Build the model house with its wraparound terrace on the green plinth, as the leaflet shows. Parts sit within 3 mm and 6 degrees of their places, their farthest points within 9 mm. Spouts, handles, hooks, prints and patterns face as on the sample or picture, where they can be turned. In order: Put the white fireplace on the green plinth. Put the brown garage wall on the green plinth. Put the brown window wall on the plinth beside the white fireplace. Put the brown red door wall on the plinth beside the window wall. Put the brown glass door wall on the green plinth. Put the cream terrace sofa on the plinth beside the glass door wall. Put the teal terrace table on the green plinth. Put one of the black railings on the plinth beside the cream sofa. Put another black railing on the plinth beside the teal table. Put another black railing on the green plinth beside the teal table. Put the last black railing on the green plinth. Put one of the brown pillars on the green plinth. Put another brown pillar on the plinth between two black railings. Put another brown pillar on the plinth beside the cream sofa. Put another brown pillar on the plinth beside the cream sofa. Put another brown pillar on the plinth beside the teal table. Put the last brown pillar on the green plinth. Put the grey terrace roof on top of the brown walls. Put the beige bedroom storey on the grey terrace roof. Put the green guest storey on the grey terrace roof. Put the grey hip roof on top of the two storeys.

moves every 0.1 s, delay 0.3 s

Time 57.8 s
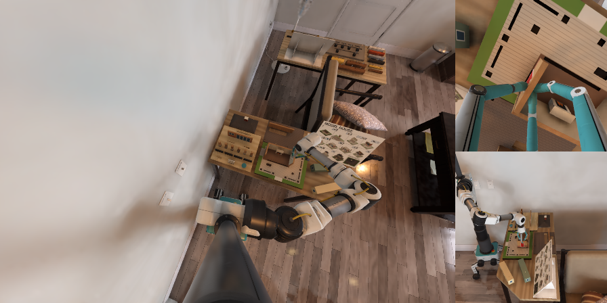C569 R624779346502600498406502534005t500487699i506505697m496505698e638668265

R499498502498501497500
R499499503
hold
R498500501
R499500499
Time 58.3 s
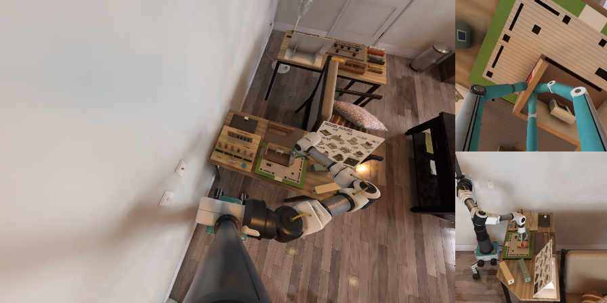C569 R624779347504600497406505534005t500487699i505505697m496505698e637669266

R499501499
R499502499
R499503499m509487494
R499503499
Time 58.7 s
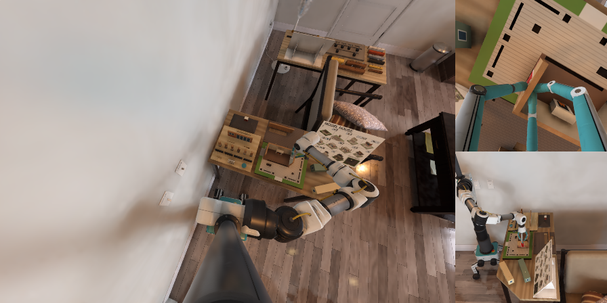C569 R624780347504600497406505535005t500487699i505505697m496505698e637669267

R499503499
R499503499t500519493i486487493m513485492
R499506499t500529488i474481485m525478484
R500509498t500533485i469478481m530475480
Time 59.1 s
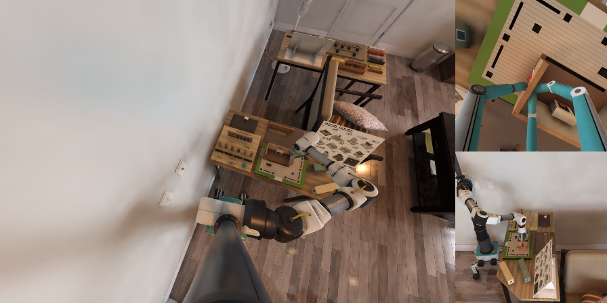C569 R624781347504600497406505535005t500487699i505505697m496505697e637670267

R500512498
R500512498t500533485i468480481m532479480
R499511498
R499508499t500531486
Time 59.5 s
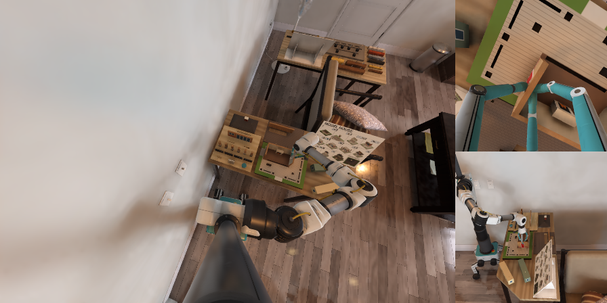C569 R625783347504600497406505535004t500488698i504505697m497505697e637670268

hold
hold
R499503499m531477480
R499499499500500500500t500523490i476483486m524482486
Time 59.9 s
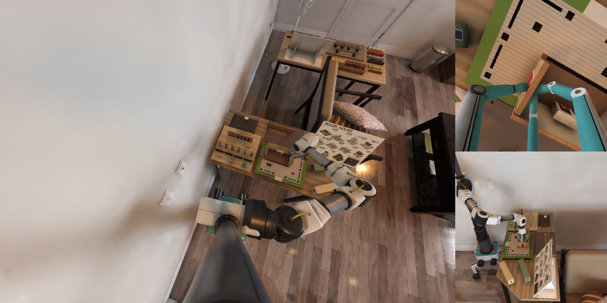C569 R625784348505600497406505535004t500489698i504506697m498506697e638671269

R499498499t500508497i491494496m509494496
Rt500499500i501500500m499500500
Rt500499500i501501500m499501500
Rt500499500i501500500m499500500
Rt500498500i501500500m499500500
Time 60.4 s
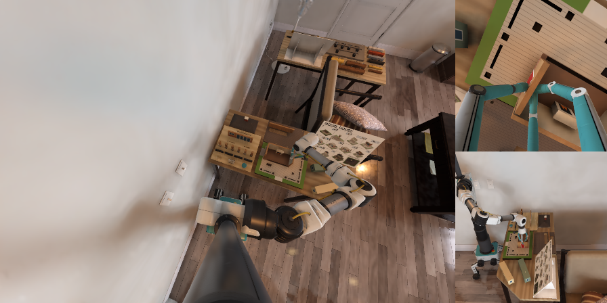C569 R625783347504600497406505535005t500488698i505506697m497507697e637671268

Rt500494500i505502500m493502500
Rt500488501i513505501m484506501
Rt500491501m485505501
Rt500496501i508503501m491502501
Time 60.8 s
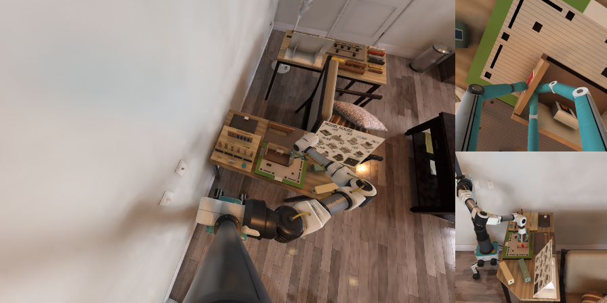C569 R624784347504600497406505535011t500485698i507508698m495508698e637671268

hold
Ri502500501
hold
hold
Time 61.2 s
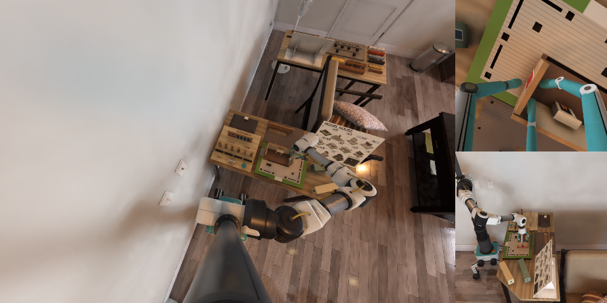C569 R624783347505600497406505535036t500475699i520513699m479513699e637671268

R497491500
R496484500
R496475500
R495472501500501500500
R487476505501505500500
R476483511501510500500t500501500i499499500m501499500
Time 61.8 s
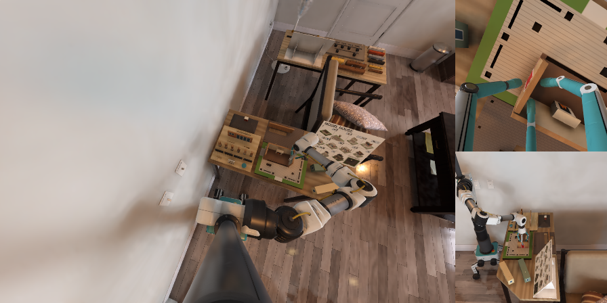C569 R624781347505600497406505535037t500475699i522513700m479513699e637670267

R460489519501517500500t500504499i495497499m504498499e492500523
R447492526501523500500t500501500i499499500m501499500
R438494531501527500500
R434496532501530500500m499501501
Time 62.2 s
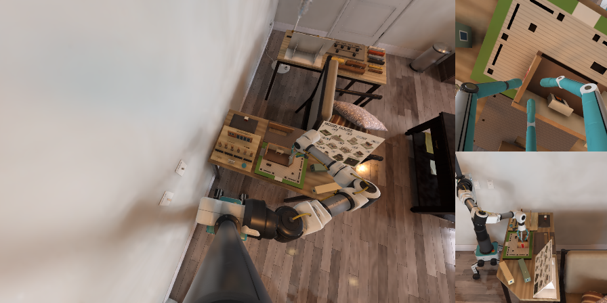C569 R618774350504600498410505542033t500477699i520511699m480512699e637668269

R433496533502530500500
R433497533502530500500
R433498533502530500500e471511543
R432498533502530501500e468511543
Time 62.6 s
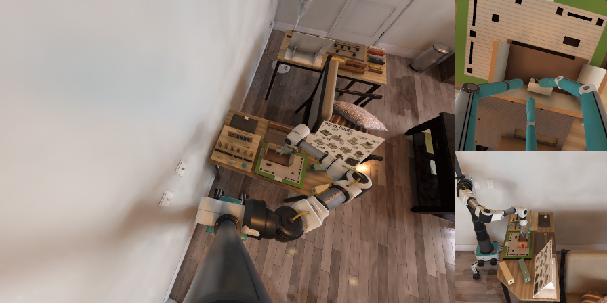C569 R602773358504600497423504564033t500477699i520511699m480512699e631671281

R432497533502531501500e465510543
R432497533502530501500e462511542
R433498532501530500500
R433498533501530500500
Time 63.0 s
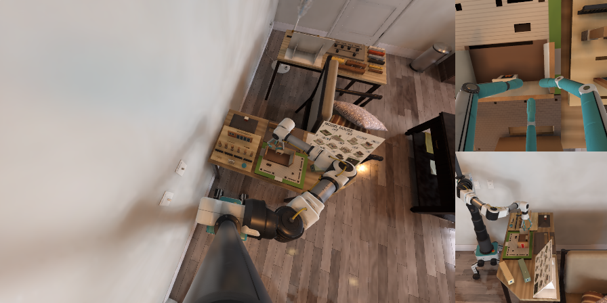C569 R581773369503600498447503585034t500477699i520511699m480512699e621674295

R433498533501530501500
R434498532502530501500
R435499531502529501500e451508533
R437500530502528500500
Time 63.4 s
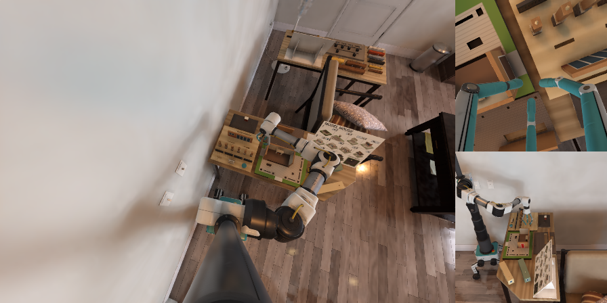C569 R559772380502600498481502598034t500477699i520511699m480512699e608678307

R439502530501527500500
R443504528501526501500
R452508523501522501500
R463511517501516501500
